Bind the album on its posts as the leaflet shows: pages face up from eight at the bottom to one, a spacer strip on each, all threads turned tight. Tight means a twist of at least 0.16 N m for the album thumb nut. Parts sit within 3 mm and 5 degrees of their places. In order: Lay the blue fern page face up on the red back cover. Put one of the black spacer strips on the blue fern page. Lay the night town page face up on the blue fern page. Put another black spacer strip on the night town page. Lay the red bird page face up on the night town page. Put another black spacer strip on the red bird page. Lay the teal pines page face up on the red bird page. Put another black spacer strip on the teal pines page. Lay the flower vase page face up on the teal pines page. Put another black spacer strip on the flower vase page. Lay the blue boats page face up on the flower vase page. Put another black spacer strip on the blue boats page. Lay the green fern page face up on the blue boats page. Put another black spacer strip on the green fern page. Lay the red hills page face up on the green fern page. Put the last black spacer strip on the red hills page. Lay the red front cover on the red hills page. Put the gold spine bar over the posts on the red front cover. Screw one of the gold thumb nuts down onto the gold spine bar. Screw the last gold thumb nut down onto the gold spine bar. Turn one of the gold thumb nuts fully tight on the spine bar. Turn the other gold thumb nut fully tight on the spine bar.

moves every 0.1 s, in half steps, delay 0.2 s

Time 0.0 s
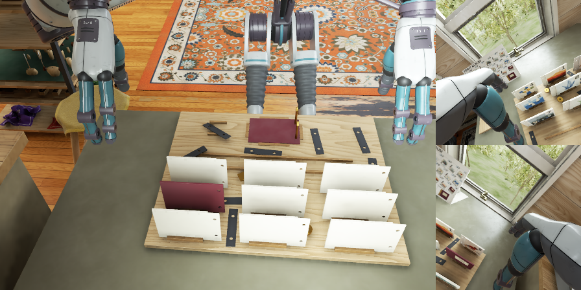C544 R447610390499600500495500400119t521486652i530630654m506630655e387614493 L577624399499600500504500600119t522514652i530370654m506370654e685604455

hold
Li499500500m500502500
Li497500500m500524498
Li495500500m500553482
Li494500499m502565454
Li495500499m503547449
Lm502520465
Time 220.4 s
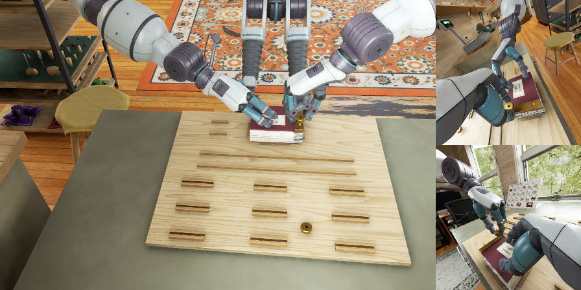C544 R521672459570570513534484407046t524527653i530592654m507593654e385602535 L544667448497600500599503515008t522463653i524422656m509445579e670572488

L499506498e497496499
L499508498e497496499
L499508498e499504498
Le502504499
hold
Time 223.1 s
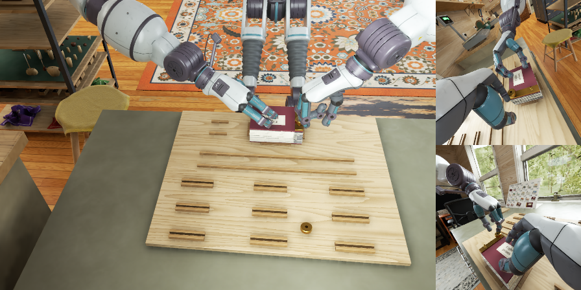C544 R521672458570570513534484407046t524526653i530593654m507592654e385602535 L552669444499600500599501515018t522469653i523416654m509446589e674574491

L493502539i499500500m500500502e501488504
L505500537i500504500e510488511
L519506529i500507500
R500512500501500502500 L526500514i501509499
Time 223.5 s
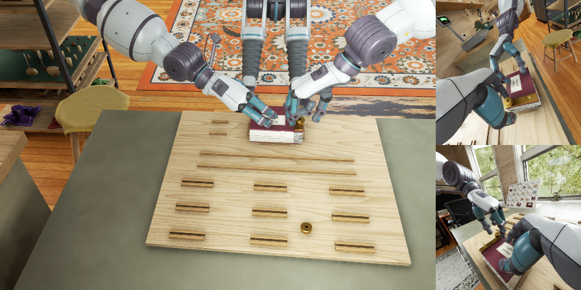C544 R521672458570570513534483407047t525526653i530593654m507593654e385602535 L547669449499600500599501515023t522469653i521406655m509446592e671571489

L531504497i501511499
L534504481i501513498
L526502465i500511498
R499514498 L513502453i498506499e496506495
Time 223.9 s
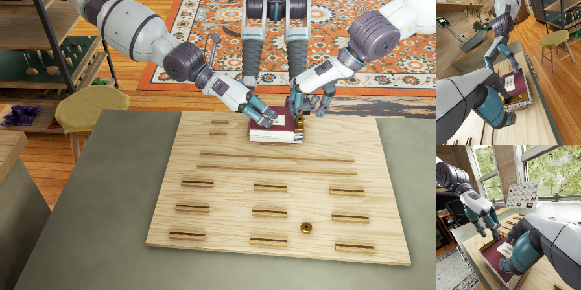C544 R521672459570570513534483407046t525527653i530593654m507593654e385603536 L551670454499600500599501514022t522469653i523409656m509446593e675572493

L495504457i498499500e481500483
L481504464i498496501e475500477
L473506484i498495501e475498479
L470502498i497492502e474492480
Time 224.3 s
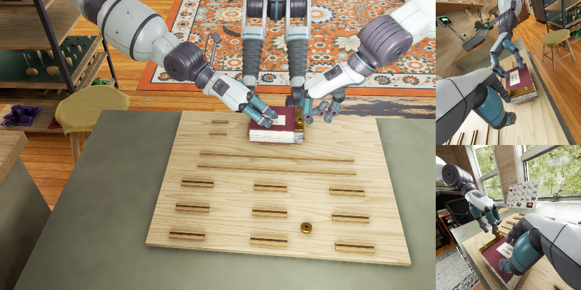C544 R521672458570570513534483407047t525525653i530593654m507592654e385601535 L554669447499600500599501515015t522469653i524422653m509446593e676573493

L473504518i497491501e483490487
L477502532i497492501e489488493
L488502543i498496500e498490501
L503502544i499503499e510492511
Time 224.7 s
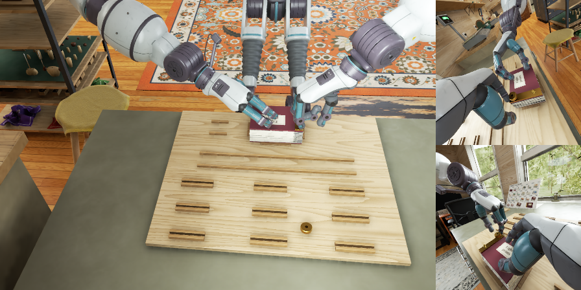C544 R521672458570570513534483407047t525525653i530593654m507592654e385602535 L549669445499600500599501516018t522469653i522415655m509446593e671572489

L520502531i499506499e519492518
L528502518i500509499
Rt496497500 L533500497i500510499
L534502481i501513498
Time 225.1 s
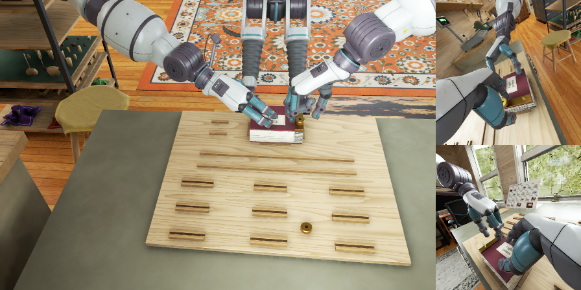C544 R521673459570570513534483407046t525527653i530593654m507593654e385603535 L549670453499600500599501515023t522469653i521406655m509446593e673570490

L527502463i500511498
L516502450i498510498
R499512498 L496502455
L481504466i498497501e478496480
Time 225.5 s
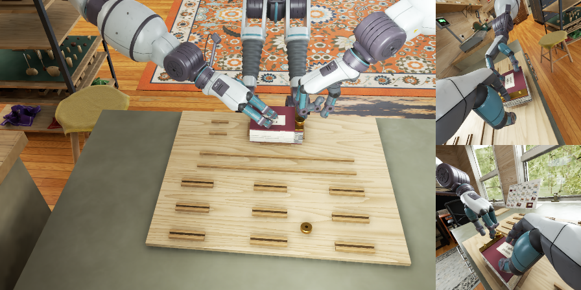C544 R521673459570570513534483407047t525526653i530593654m507593654e385603536 L554670452499600500599501514016t522469653i524420654m509446593e677573494

L472500482i497495501e473488478
L470500498i497492501
L472502517i497491501
L478504533i497491501
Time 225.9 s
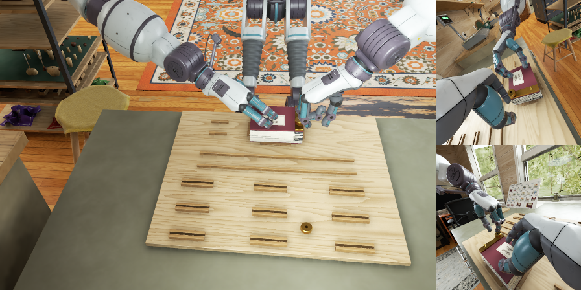C544 R521673458570570513534483407047t525525653i530593654m507592654e385603535 L552670444499600500599501515014t522469653i524423653m509446593e673573490

L488502545i497494501
L503502544i498502500e510488511
L518502532i499506499e519494517
L528502518i499509499e527500522
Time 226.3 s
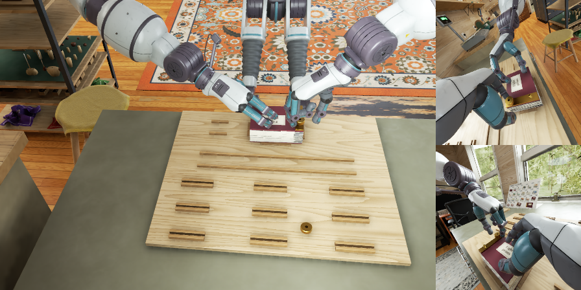C544 R521673458570570513534483407047t525526653i530593654m507593654e385602535 L547670449499600500599501515022t522469653i521407656m509446593e671571489

L533500498i500511498e527504522
L534502481i500514498
L527500463i500514498
L516502450i499509498
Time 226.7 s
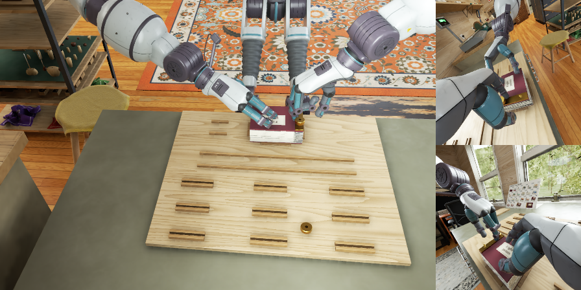C544 R521672459570570513534483407047t525526653i530593654m507594654e385602535 L551670454499600500599501514023t522469653i522407656m509446593e675571492

L497502456i498500500
L482502468i498498500
L473500484i497496501e473494478
L471502496i497493501e474490480
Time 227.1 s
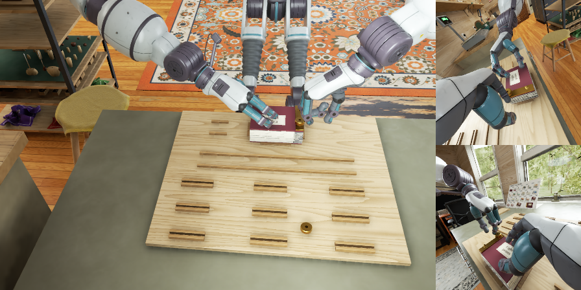C544 R521673458570570513534483407048t525525653i530593654m507593654e385602535 L555670447499600500599501515015t522469653i524422653m509446593e676573492

L480502503i497493501e483488489
Li497492501
Li497493501
L497498503
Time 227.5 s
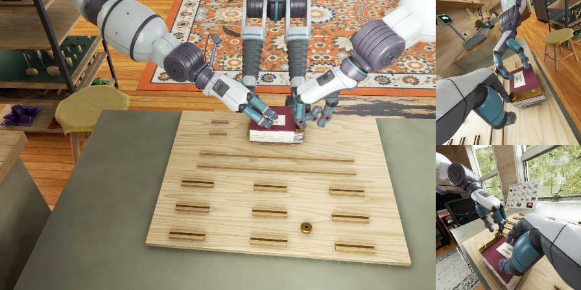C544 R521673458570570513534483407048t525525653i530593654m507592654e385602535 L550670444499600500599501515016t522469653i523419654m509446593e671572489

hold
hold
L498500505
L495500508500502500500i498500499
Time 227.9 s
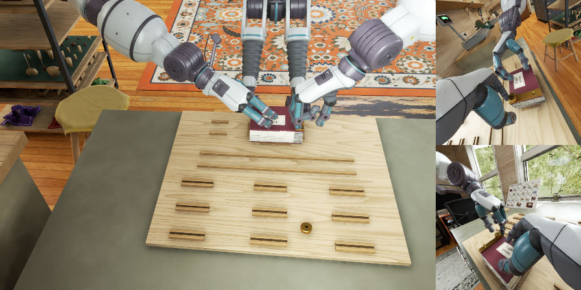C544 R521673458570570513534483407047t525525653i530593654m507593654e385603536 L549670445499600500599501515019t522469653i522413655m509446593e671572489

L493500511i498501499
L494500513i499503499
L494498513
L497498514i499506499
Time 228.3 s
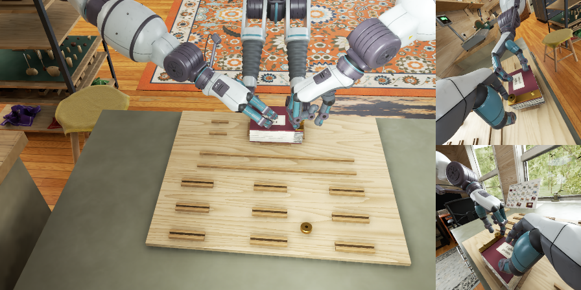C544 R521673458570570513534483407047t525525653i530593654m507593654e385603536 L548670446499600500599501515021t522469653i522410655m509446593e670571488

L497500516i499507499
L499502515i499508499
L499502515i500510499
L501502515i500511498
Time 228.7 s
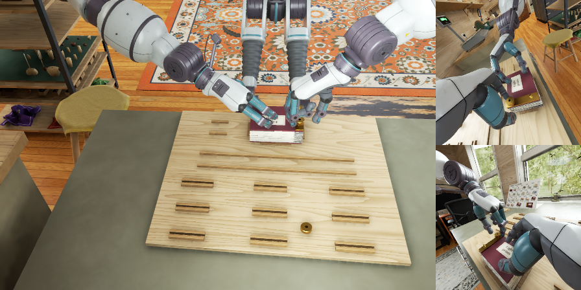C544 R521673458570570513534483407047t525525653i530593654m507593654e385603536 L547669448499600500599501515021t522469653i522409655m509446593e670570488

L504502516i500511498
L507502514i500512498
L507502512i500512498
L508502510i500512498
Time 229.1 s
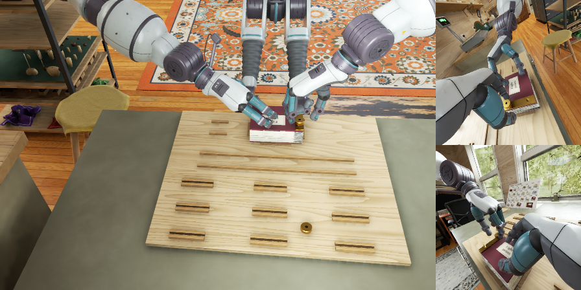C544 R521672459570570513534483407047t525526653i530593654m507593654e385603535 L546669451499600500599501514021t522469653i522411655m509446593e670570489

L510502509e514510510
L511502507e517516511
L513502506e517514511
L512500504i499502499e514514510
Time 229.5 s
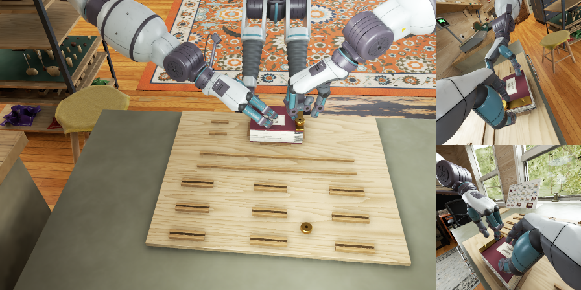C544 R521672459570570513534483408047t525526653i530593654m507593654e385603536 L547669454499600500599501514017t522469653i523417655m509446593e672571490

L510502503i499496501e512508509
L511504500i499493501e509502507
L511502500i499493501
L512498498
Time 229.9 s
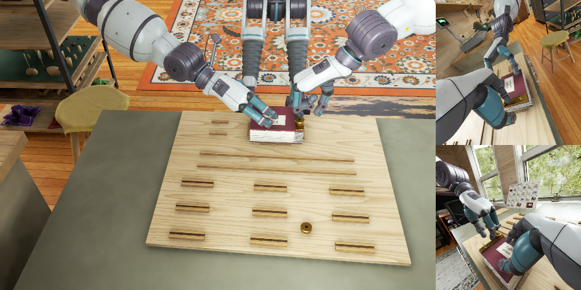C544 R521672458570570513534483408047t525525653i530593654m507593654e385603535 L550669455499600500599501514015t522469653i523422654m509446593e675573492

L511502496
L511502494
L510502492
L510500492
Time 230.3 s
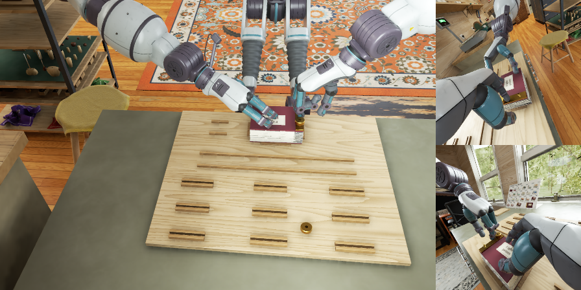C544 R521673459570570513534483407047t525526653i530593654m507593654e385603536 L552669455499600500599501514018t522469653i523415655m509446593e677574494

L507500491
L507500489
L506502487
L504502488
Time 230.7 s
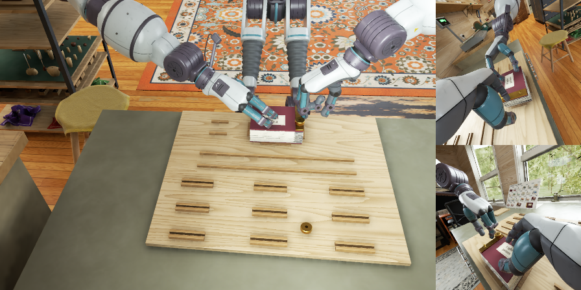C544 R521672459570570513534483407047t525526653i530593654m507593654e385603536 L554669454499600500599501514018t522469653i523415655m509446593e678575495

L504502488
L502502487i499498501
L499502485
L498502484i499497501
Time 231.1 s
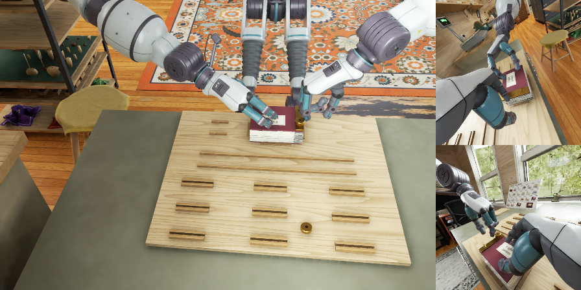C544 R521673458570570513534483407047t525526653i530593654m507593654e385603536 L555669451499600500599501514018t522469653i523416654m509446593e679575495

L496504484i499496500
L495504487i499495500
L491502488
L490502489i499493501e488496490
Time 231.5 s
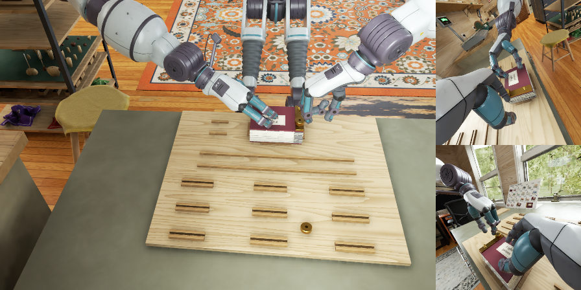C544 R521672458570570513534483407047t525526653i530593654m507593654e385603536 L555669449499600500599501514017t522469653i523418655m509446593e678576494

L490502489i499492501e485492488
L488502490i498490501
L485504493
L485504495i498488502
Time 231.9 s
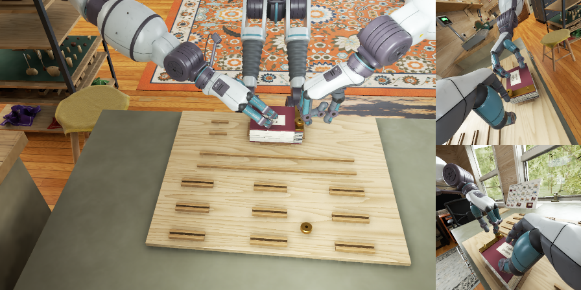C544 R521672458570570513534483407047t525525653i530593654m507593654e385603536 L554669447499600500599501514016t522469653i523419654m509446593e677576493

L483504495i498486502
L482504498i497485502
L479504501i497484502
L479504506i497484502
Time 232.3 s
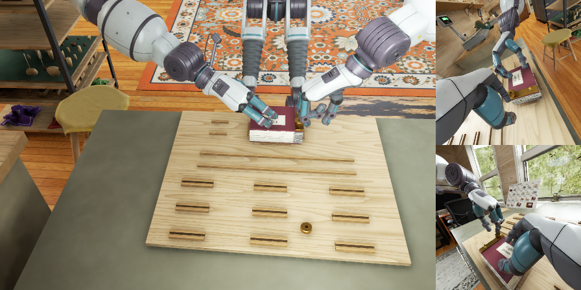C544 R521672458570570513534483407047t525525653i530593654m507593654e385602535 L553669445499600500599501515016t522469653i523420654m509446593e675575491

R497502499500500500500 L502502499i497483502
Li497481502
Li497484501
Li499496500
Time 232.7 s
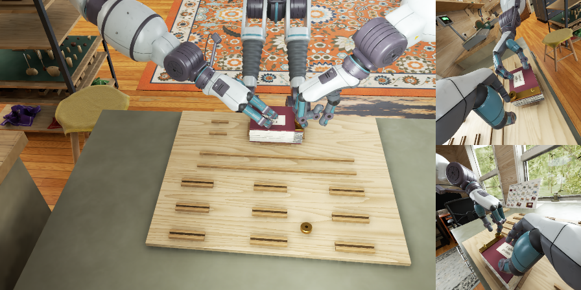C544 R521672458570570513534483407048t524525653i530593654m506593654e385602536 L552669444499600500599501515018t522469653i523416655m509446593e674576491

Li501509500
Li502513499
hold
L500500500i501508499
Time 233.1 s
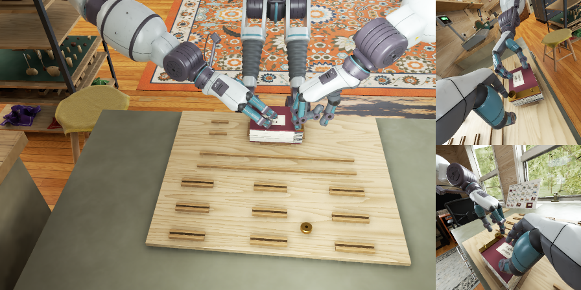C544 R521672458570570513534483407048t524525653i530593654m506593655e385602536 L552669445499600500599501514024t522469653i521403656m509446593e674576491

L501488496i501507499
L500474489i501508499
L498462477i501504499
L493462462i500499500e486488490
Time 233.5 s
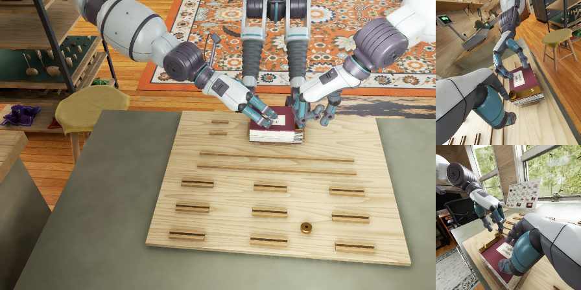C544 R521672458570570513534483407048t524525653i530593654m506593655e385602536 L552668444499600500599501514019t522469653i522414655m509446593e674576491

L485486435e470496475
R499504498 L481512411e455518459
R499504498 L478526393e442530453
L478528387e438536452
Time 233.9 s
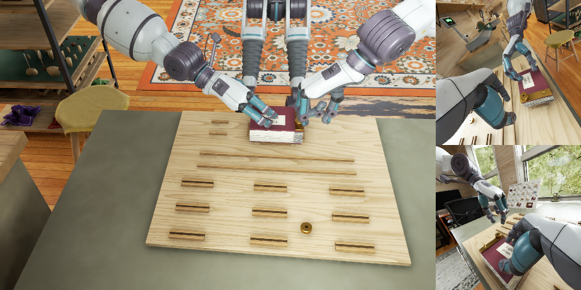C544 R521672459570570513534483407048t524525653i530593654m506593655e385602536 L550661436499600500599501514018t522469653i523416654m509446593e671574489

L475528384e432538452
L476530385e425542453
L475526384e420542455
Rt498498500 L476528385e414544457
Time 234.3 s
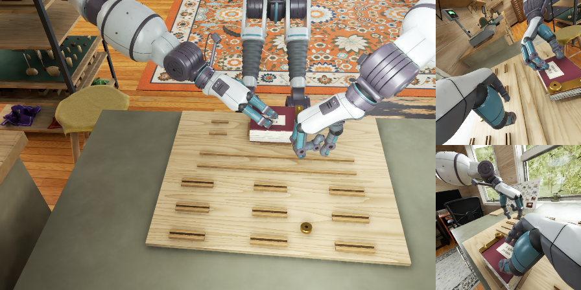C544 R521672458570570513534484407048t524525653i530593654m506593655e385602536 L545667412499600501599501514018t522469653i523416654m509446593e658582478

Rt497498500 L477526389497498499500e408544459
Rt497497500m500501500 L478526399e409542465
Rt496497500 L483520419e423530477
L488512445
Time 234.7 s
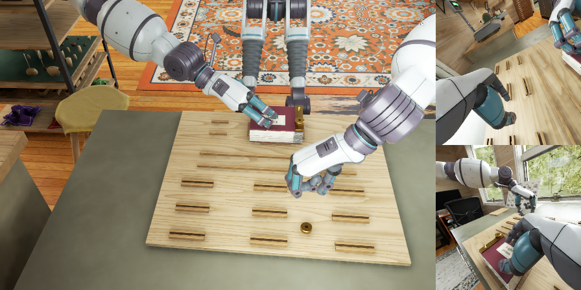C544 R521672458570570513534483407048t524524653i530593654m506593655e385602536 L540673388499600502599501514018t522469653i523416654m509446593e639592469

Rt495497500 L494506472
Rt495496500 L499502492
Rt494496500
hold
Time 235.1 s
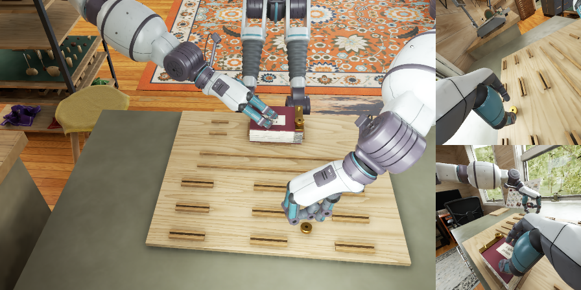C544 R521672458570570513534484407049t524524653i530593654m506594655e385602535 L537676375499600501599501515018t522469653i523416654m509446593e626597465

hold
Rt494495500 L499518498
L501534497
L502538499
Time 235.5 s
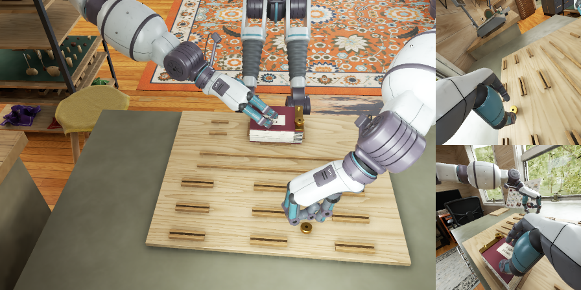C544 R521672458570570513534484407049t523524653i530593654m506594655e385602535 L538676375499600501599501515018t522469653i523416654m509446593e627597465

L501526497
Rt493494500 L500516500
L500506500
hold
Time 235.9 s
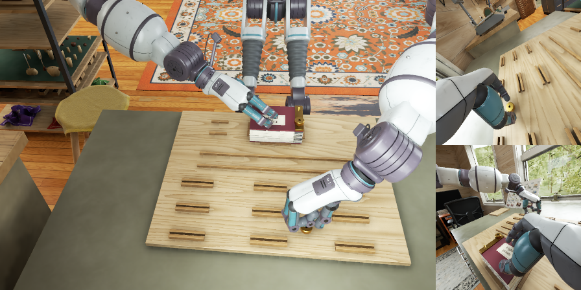C544 R521672458570570513534484407049t522524653i530593654m506594655e385602535 L538682375499600501599501515018t522469653i523416654m509446593e625601465

hold
Rt493494500
hold
hold
L500500500
hold
Rt492493500
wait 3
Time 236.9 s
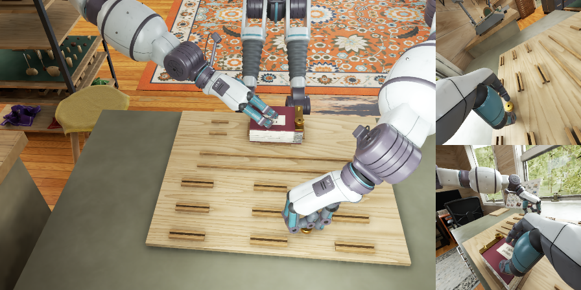C544 R521672458570570513534484407050t522523653i530593654m506594655e385602535 L538683375499600500599501515018t522469653i523416654m509446593e626602465

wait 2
Lt500497500i500502500
Lt500493500i501505500
Lt500491500i501508500
Lt500496500i500504500
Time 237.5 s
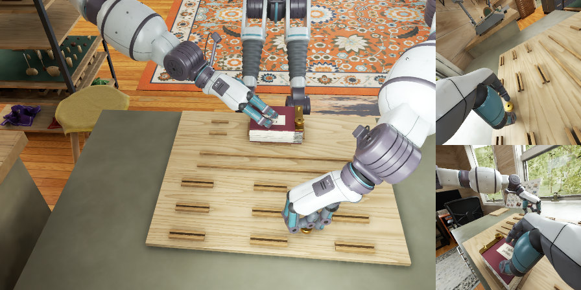C544 R521672458570570513534484407051t521523653i530593654m506594655e385602535 L538683375499600500599501515017t522469653i523416655m509446593e626602465

Lt500501500i500499500
Lt500497499i500503499m500500499
Lt501492498i501507498m500500496
Lt501490497i501510497
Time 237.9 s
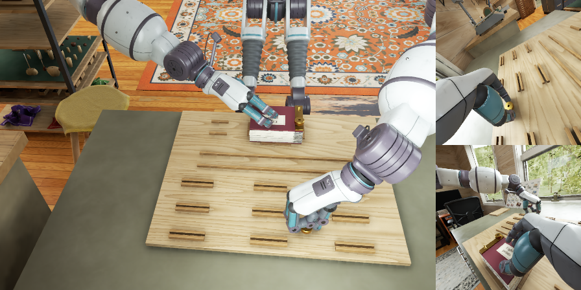C544 R521672458570570513534484407051t521523653i530593654m506594655e385602535 L538683375499600500599501515010t522464654i523420655m509446593e626602465

Li501509498m500500496
Lt500491498m500500496
Lm500500496
Rt493495499 Lm500500496
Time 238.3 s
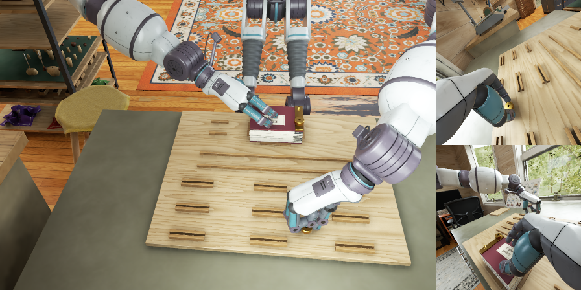C544 R521672458570570513534484407051t521523653i530593654m506594655e385602535 L538683375499600500599501515008t522462653i523421654m509446589e626602465

Lm500500496
hold
L500490500m500500496
L500470500e506476500
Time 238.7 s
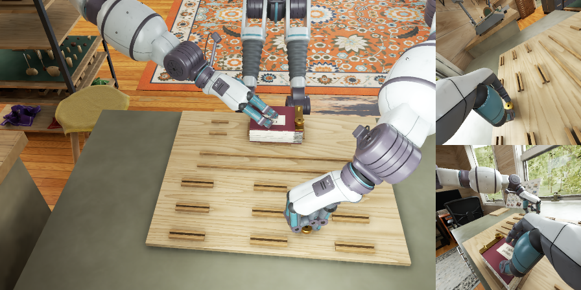C544 R521672458570570513534484407051t521522653i530593654m506594655e385602535 L538683375499600500599501515008t521462653i523421655m509446584e626602465

L500450513e523458504
L502434540t501491498m500499498e549446512
Rt492495500 L505428566e572438523
L509432588e580436528
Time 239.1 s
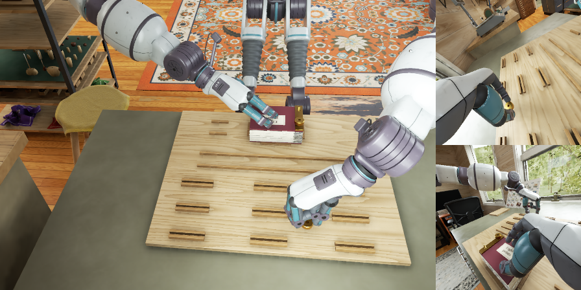C544 R521672458570570513534484407051t521522653i530593654m506594655e385602535 L538677376499600500599501515008t521462653i523421655m509446580e628597465

L508440604e586440537
Rt493496500 L509450612e580444539
Rt493496501 L508460616e572448540
L509474620e568458541
